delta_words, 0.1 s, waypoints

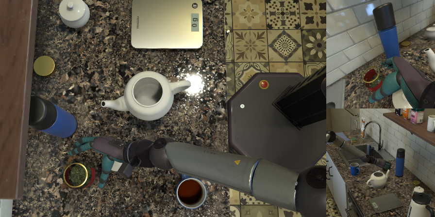R -206 935 10, -60 59 -54, -66 0 75, 96, tips 15 -12 123, 21 106 124, 4 106 125, -13 107 122, -28 104 102. Camera 1022, -1 98 18, 100 1 0

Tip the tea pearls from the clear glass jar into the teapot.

R left 23 down 18 near 14 tipaway 0i500500500r500500500
